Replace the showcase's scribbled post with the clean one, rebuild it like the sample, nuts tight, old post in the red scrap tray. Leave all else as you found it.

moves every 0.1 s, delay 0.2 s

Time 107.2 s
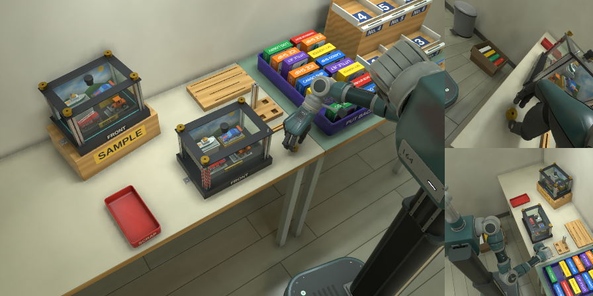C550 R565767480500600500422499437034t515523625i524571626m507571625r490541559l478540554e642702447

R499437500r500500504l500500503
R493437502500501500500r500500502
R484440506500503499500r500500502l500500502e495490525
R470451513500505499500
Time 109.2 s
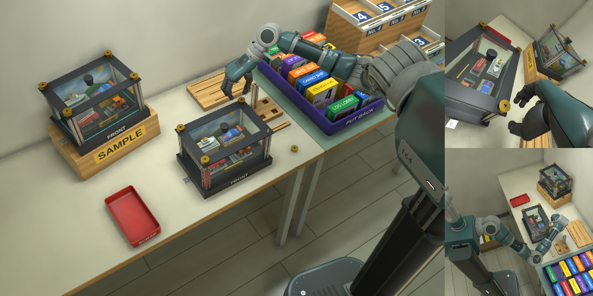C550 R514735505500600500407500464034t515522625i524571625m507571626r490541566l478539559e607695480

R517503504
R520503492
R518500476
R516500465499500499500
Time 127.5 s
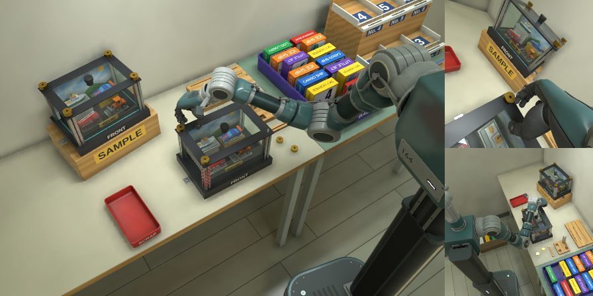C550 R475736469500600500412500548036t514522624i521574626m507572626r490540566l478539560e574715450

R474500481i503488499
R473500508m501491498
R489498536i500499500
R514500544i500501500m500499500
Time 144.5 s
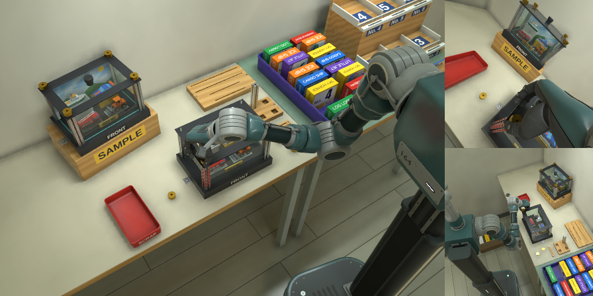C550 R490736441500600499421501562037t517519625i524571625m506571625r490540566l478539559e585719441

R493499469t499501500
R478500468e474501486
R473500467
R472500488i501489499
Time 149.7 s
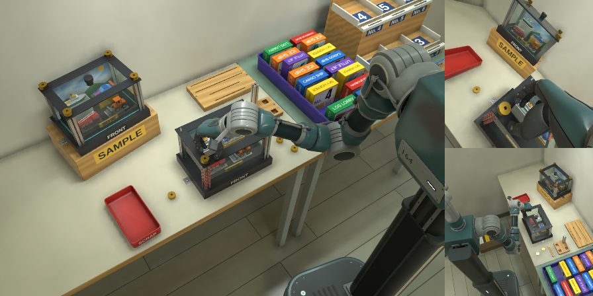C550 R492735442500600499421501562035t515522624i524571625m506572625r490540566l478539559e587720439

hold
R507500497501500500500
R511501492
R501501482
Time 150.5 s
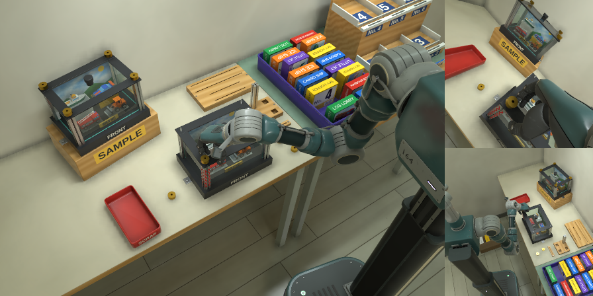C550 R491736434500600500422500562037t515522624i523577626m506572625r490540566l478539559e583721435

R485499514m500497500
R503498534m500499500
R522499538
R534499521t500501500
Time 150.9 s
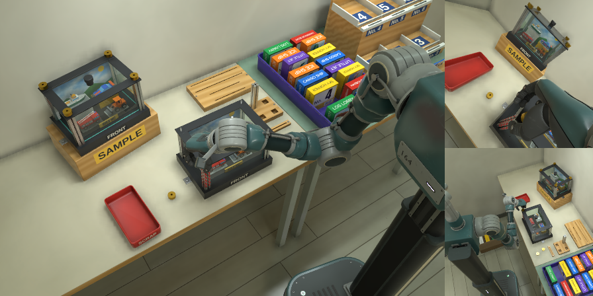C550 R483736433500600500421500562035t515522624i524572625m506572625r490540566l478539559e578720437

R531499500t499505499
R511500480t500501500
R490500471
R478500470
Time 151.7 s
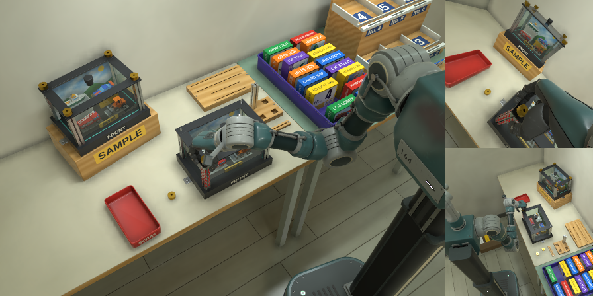C550 R485736428500600500421500562035t515522625i524572625m506573625r490540566l478539559e578720433

R521499538
R528499524
R520499506t498506499
R503499486t500502500
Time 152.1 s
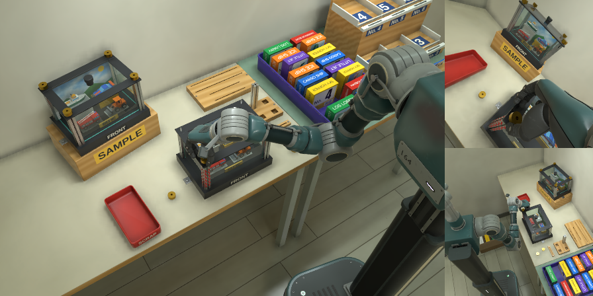C550 R488736441500600500421500562037t516519625i524571625m506572625r490540566l478539559e584720440

R489498477
R489498482
R496499493
hold
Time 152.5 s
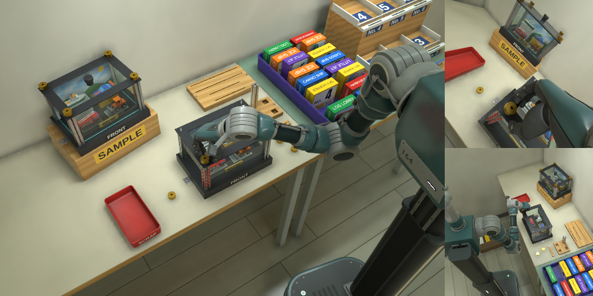C550 R488735435500600500421500562034t515522625i524571625m506572625r490540566l478539559e582720437

hold
hold
hold
R501500499
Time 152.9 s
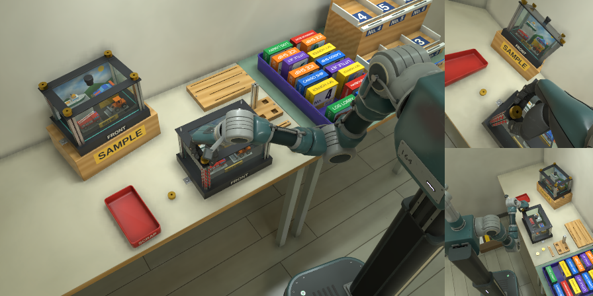C550 R488735436500600500421500562034t515523625i524571625m506572625r490540566l478539559e582720437

R501500499
R501500499
hold
hold
Rt500506500i500494500m500494500
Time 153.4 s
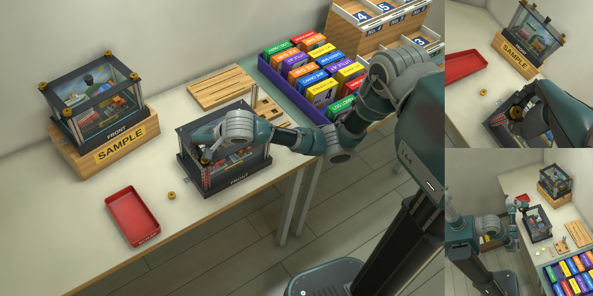C550 R488735435500600500421500562034t515523625i524571625m506572625r490540566l478539559e582720437

R502499499i500489500m500489500
Rt500506500i500495500m500493500
R502499499500497500500t500505500i500494500m500495500
R502499499500485500500t500504499i500498499m500499499
R502499499500472500500t501510497i499494498m500495498r500501498l501500499e511492534
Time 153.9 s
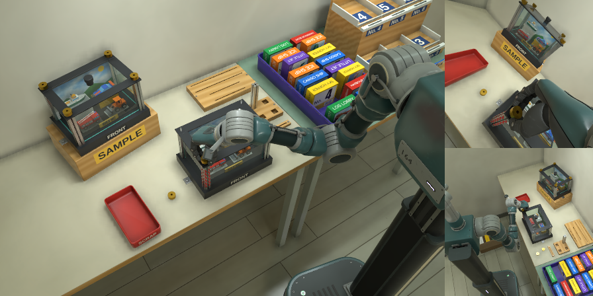C550 R488735435500600500420500561022t515528625i524564626m506564626r490540566l478539559e582720437

R502498500500465500500t501516495i498492497m500492496r500500497l501500497
R501496500500465501500t502516495i498491497m500491496
R501492499500475501500t501516495i499490497m499490496r500500497
R501487498500487501500r500500497l501501498
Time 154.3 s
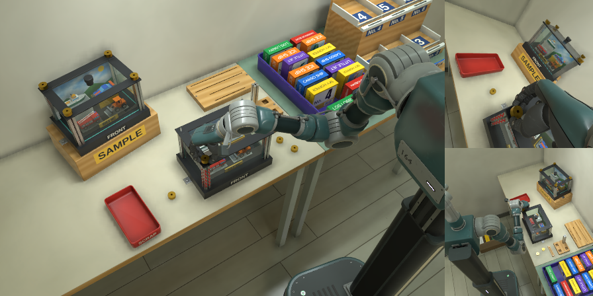C550 R488734436500600500401500516019t515530624i523563625m507564625r490540563l479539557e586716452

R500482497t501514496i499492498m499492497l501501498
R497479495500502500500t500511497i499494499m500494498r500500497l500500498
R489483487500509500500l500500498
R480490478500516500500r500501497l500500498
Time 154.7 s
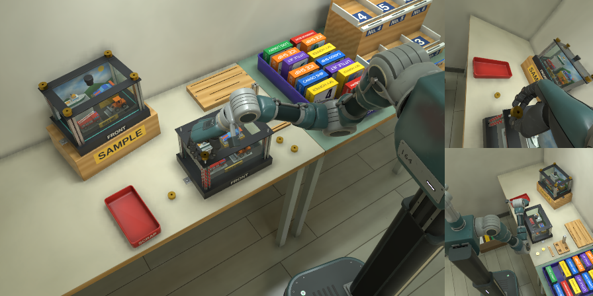C550 R487728435500600500401500510018t515530624i524563625m506564625r490540561l479540554e583714455

R471502469499524500500r500501497l500501498
R466513464500528500500
R470529466500524500500t501513496m500493497r500501498l500501499
R478542474500518500500t501515495i498492497m500492497l500501499
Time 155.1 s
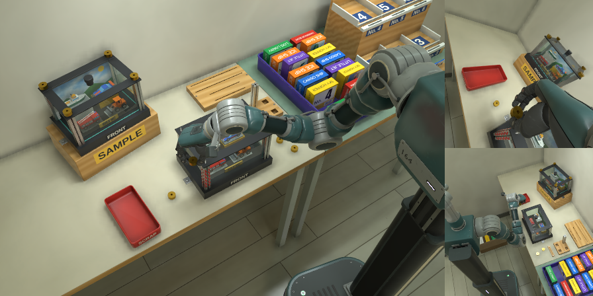C550 R476729423500600500408500540019t515529624i524562626m506564625r490541557l478541552e568717440

R489553486500511500500t501517495m500491497r500501499
R496558494500505501500r500502499e509504492
R500562499e511503499
R501561500e509502499
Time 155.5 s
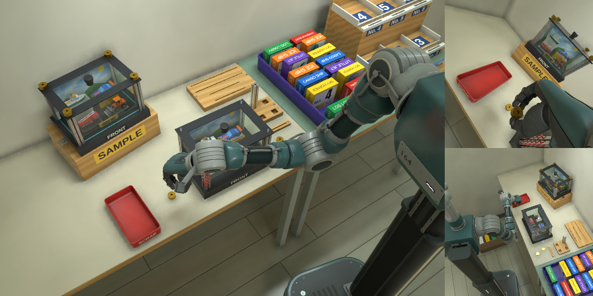C550 R469749416500600500417500556018t515530624i524562625m506564625r490542556l478542551e567718429

R502554500500500500500e505502498
R502544500e500500502
R501532501e498499504
R501520501e498499502
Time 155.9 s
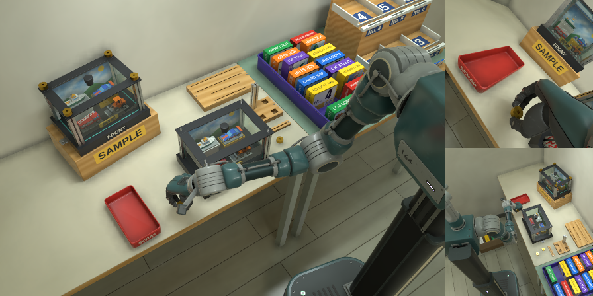C550 R469772415501600500417501556018t515530624i524562625m506564625r490543556l478542551e569719428

R501509500
Rt501511497i499495498m500493497
hold
hold
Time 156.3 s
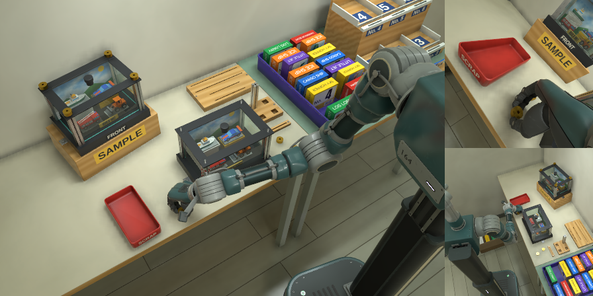C550 R469777416500600500417500556018t515529624i524562625m506564625r490543556l478542551e569719429

Rt501512497
hold
R502499500
hold
hold
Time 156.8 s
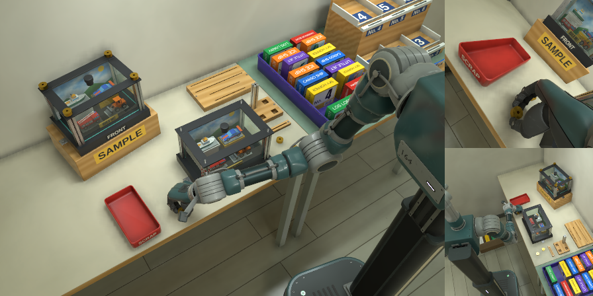C550 R469777416500600500417500556019t515529624i524562625m507563625r490543556l478542551e569719429

hold
Rt500506499i500497500m500497499
R501499500500501500500t500501500i500499500m500499500
Rt500499500i500501500m500501500
Rt500499500i500502500m500502500
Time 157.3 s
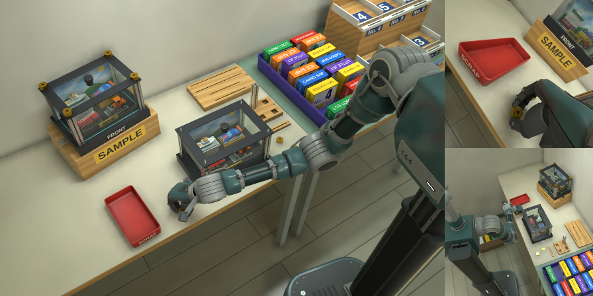C550 R469777416500600500417500556020t515528625i524563625m507564625r490543556l478542551e569719429

R501498499t500498500i500503500m500503500
R501496499t500498500i500503500m500503500
R501487499t500492500i500509500m500509500r500498504l500500502
R501475500t500488500i500514500m500513500l500499503
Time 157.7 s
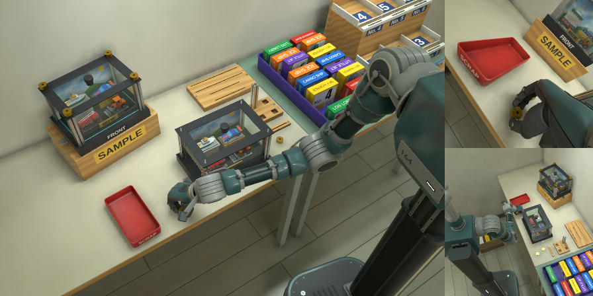C550 R469776416500600500418501557026t515525625i524566625m507567626r490543556l478542551e569719429

R502459500t500486500i500515500m500515500r500498507l501497504
R502446500m500510500l501498505
R502438499l500500503
R502435501r500500502l500500503e486495506
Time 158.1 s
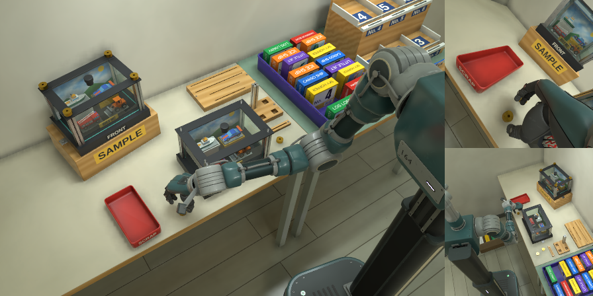C550 R469758416500600500418500557056t515511625i524582625m507582626r490541563l479539556e569719430

R506436507501502500500r500500502e486494508
R512440516501504500500l500500502e489494510
R520451528500506500500r500500502l500500502
R527464540500508499500
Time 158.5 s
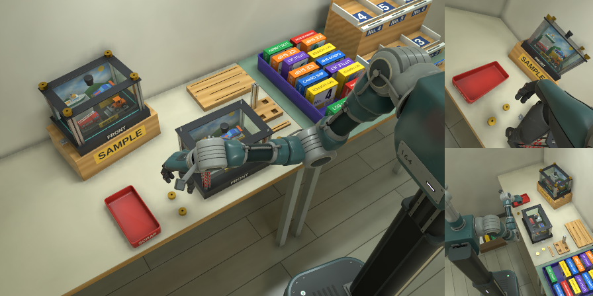C550 R471735419500600500419499559057t515510625i524582625m507583626r490541565l478539558e564717433

R533481549500510499500
R536492553500511500500
R537498554500512500500
R536499554500512500500
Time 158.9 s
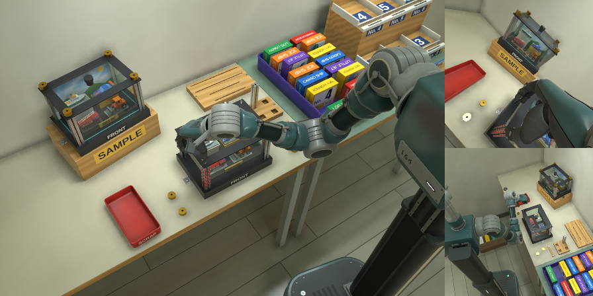C550 R484725438500600500428500569057t515510625i524582625m507583626r490541566l478539560e572717441

R534500551500511499500e531499520
R532500547501510499500e528498518
R525500536501508500500e521498513
R517499524501505500500e514499507
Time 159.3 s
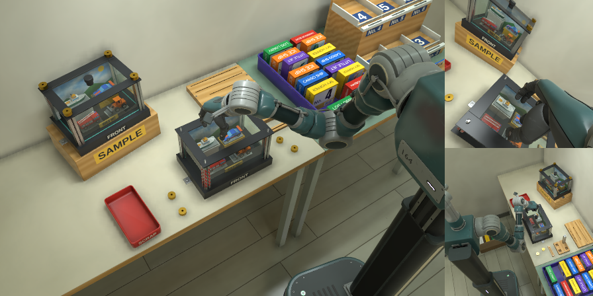C550 R498725460500600499440500580057t515510625i524582625m507583626r490541566l478539560e585717449

R509499511e507499504
hold
hold
hold
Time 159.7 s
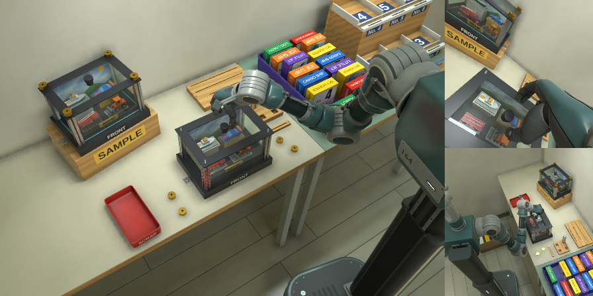C550 R502725467500600500443500582057t515510625i524582625m507583626r490541566l478539560e589717451

hold
hold
R501508500500501500500t500505500i500494500m500494500
R501517500t500511500i500489500m500488500
R502521499t500511500i500488500m500488500
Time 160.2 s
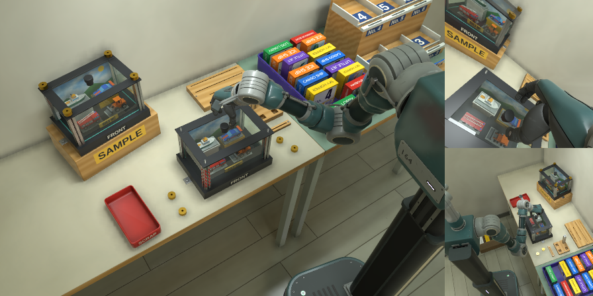C550 R502725467500600500444500583057t515510625i524582625m507583626r490541566l478539560e589717450

R502519499t500511500i500488500m500487500
R501515499t500511500i500488500m500487500
R501510499t500511500i500489500m500488500
R501505499t500511500i500494500m500494500
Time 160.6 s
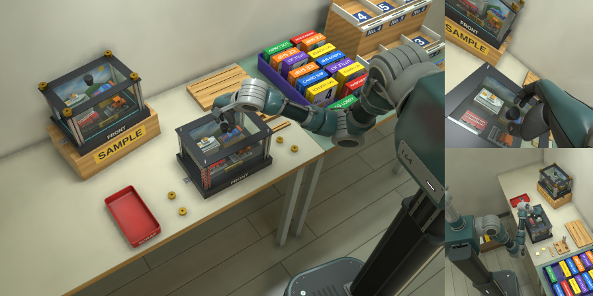C550 R502733467500600500444500583030t515523625i524568625m507568626r490541566l478539560e593718448

R501503499t501505498i499498499m499497498
R501502499t502514495i498495497m499494496r500500498l501500498
Rt503520492i498490496m499490495r500500497
Rt503522492i498489496m500490495l501500497
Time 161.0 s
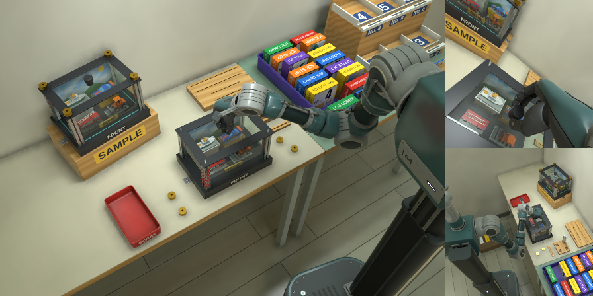C550 R502736467500600500444500583019t515528625i524563625m506562625r490541566l478539560e594718448

Ri498489497m500490496r500500497l501500497
Rt502520494i498489497r500500497
Rt502519494l500500498
Ri498488496m499490496r499500497l500500498
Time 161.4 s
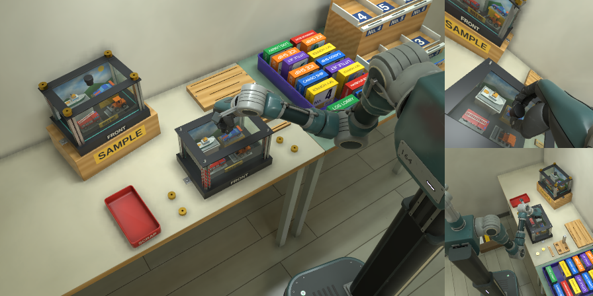C550 R502736467500600500444500583016t515531623i524562625m506561625r491541562l479539556e594718448

hold
R501496499r500500497l500501498
R501493499
R501489500
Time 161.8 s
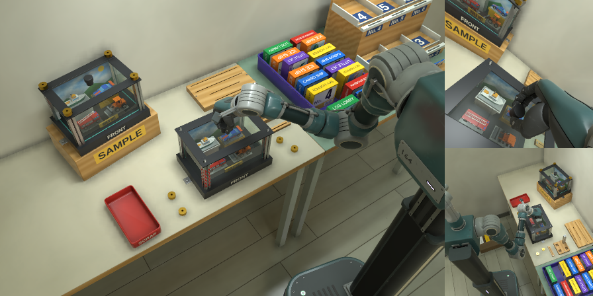C550 R502735467500600500444500583016t515530624i524562625m506560625r490540559l479540553e594718448

R502486500r500501498l500501498
R501484499
R501483499
R501486499r499501499l500501499
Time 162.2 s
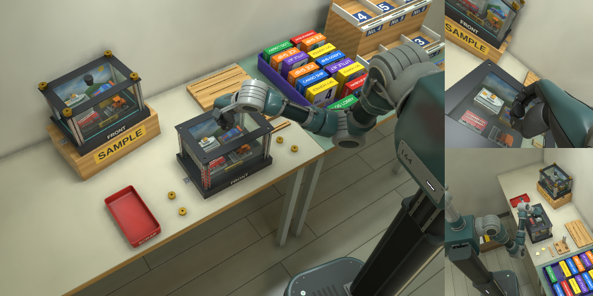C550 R502730467500600500444500583016t515530624i524562625m506560625r490541557l478541551e592718449

R501491499
R501495499
hold
hold
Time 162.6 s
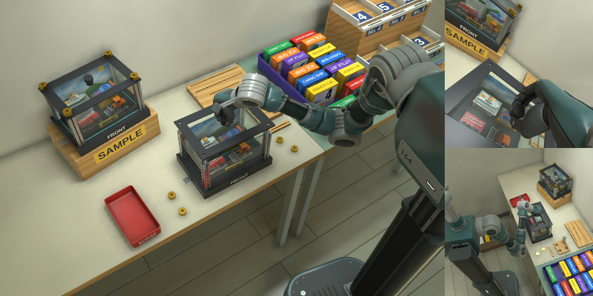C550 R502727467500600500444500583016t515530624i524562625m506560625r490542556l478542551e590717449

hold
R502493503e498497506
R502488509e497495509
R502490521e499494512
R501496533e502494514
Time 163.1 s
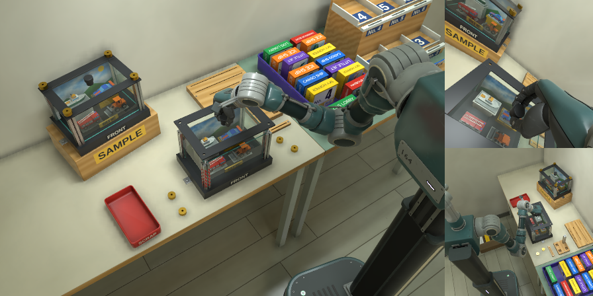C550 R502725468500600500444500583016t515530624i524562625m506560625r490542556l478542551e589716451

R502499545e504493517
R502499553500500501500e504491519
R502498558e503489521
R502498559e500488521
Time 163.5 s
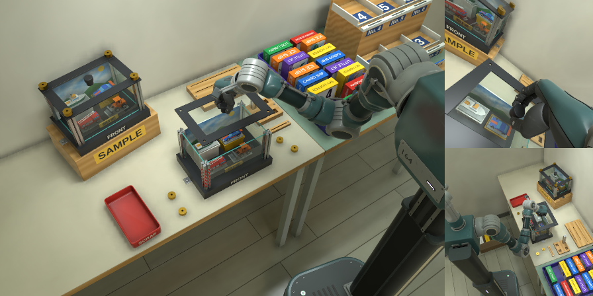C550 R502724483500600500444500583016t515530624i524562625m506560625r490542556l478542551e590713458

R502498558e498487521
R502499558e496486521
R502499558e495485522
R502498559501500501500
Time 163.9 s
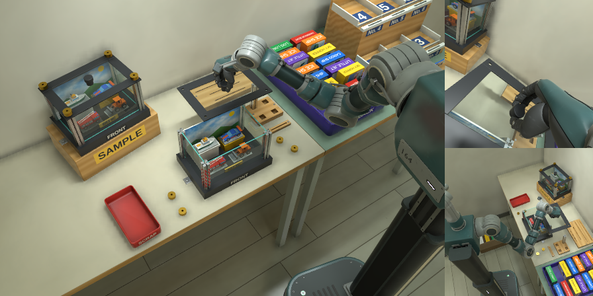C550 R503724508500600499444500583016t515530624i524562625m506560625r490542556l478542551e590708466

R502498559
R501499557
R501505551t501519494m500491496r500501500
R501513543501500501500
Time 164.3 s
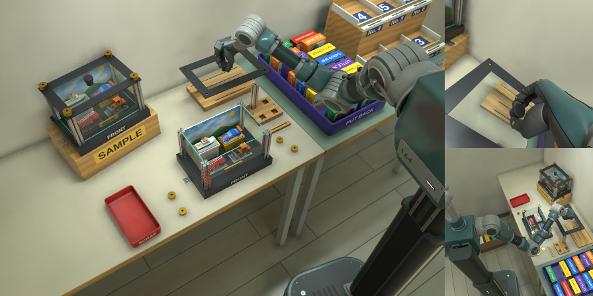C550 R503725533499600499444500583016t515530624i524562625m506560625r490542556l478542551e586701475

R501526529
R501538517
R501550506
R500556500
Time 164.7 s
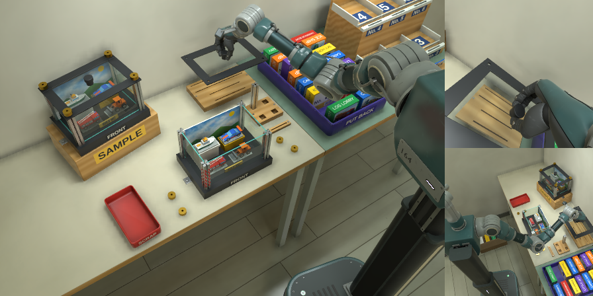C550 R503733550498600499444500583016t514530624i524561625m506560625r490543556l478542551e582698478

R499558497
R500555497
R500546497
R500535497
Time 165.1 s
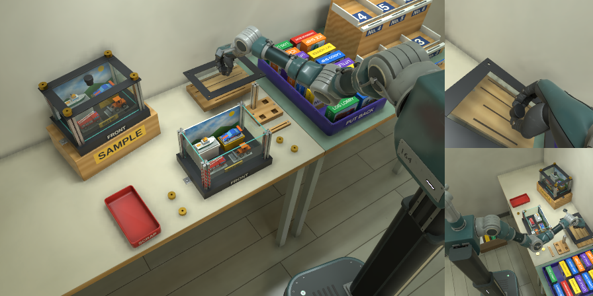C550 R503756551498600500444499583016t514530624i524561625m506560625r490543556l478542551e578700474

R500523497
R501515498
R501506498
R502502498
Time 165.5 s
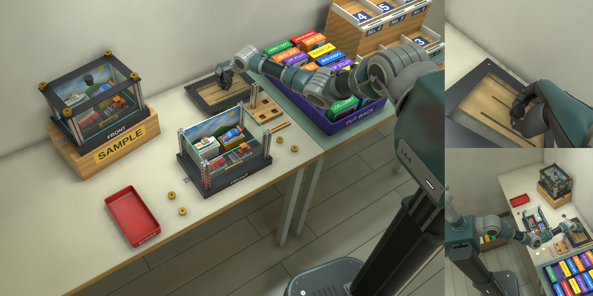C550 R503770551498600500444499583016t514530624i524561625m506560625r490543556l478542551e574700473

hold
hold
R502502498499501500500t501510497i499494498m500496498
R502502498499502500500t501500500i500499500m500499500
R502501498t500499500i500501500m500501500
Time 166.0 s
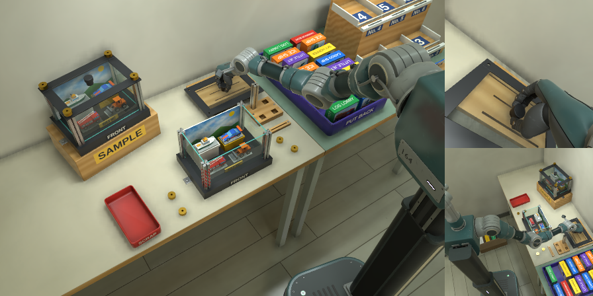C550 R503770551498600501444498583015t514530624i524561625m506560624r490543556l478542551e574700473

Rt500499500i500502500m500502500
R502500497t500498500i500502500m500503500
R502498497t500497500i500503500m500503500
R502488498t500490500i500510500m500511500r500500503l500499503
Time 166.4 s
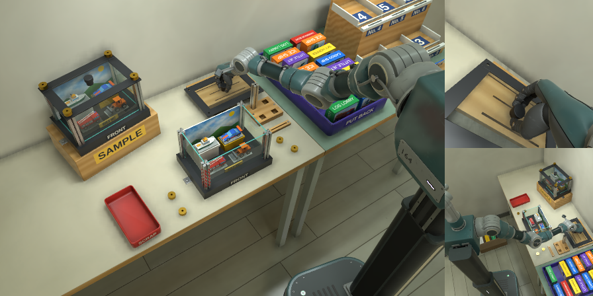C550 R503770551498600500445499584019t514528624i524563625m506562625r490543556l478542551e574700473

R502474499t501485500i500515500m500516500r500499504
R502456499i499516500m500517500r500498507l501498506
R502445498i499509500m500510500l501499503
R501437496r500500504l500500503
